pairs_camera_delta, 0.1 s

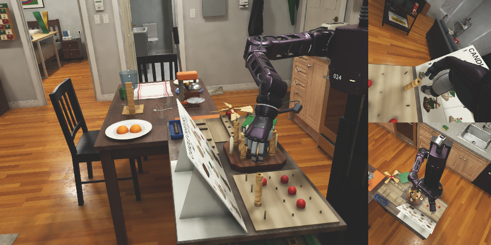R 222 99 847, 6 91 41, -58 36 -73, 23, tips 12 22 105, 20 57 105, 5 57 106, -8 33 55, -18 32 49. Base. Camera 617, -5 -91 -40

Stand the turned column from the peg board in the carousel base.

position x=-5 y=+14 z=-4 rotation rx=-0.3 ry=-0.1 rz=+0.5 grip=+1 thumb thumb_x=+0 thumb_y=-1 thumb_z=+0 ring ring_x=+0 ring_y=+0 ring_z=-1 little little_x=+0 little_y=+0 little_z=-1 | base forward=+0 left=+0 turn_left=+0.0
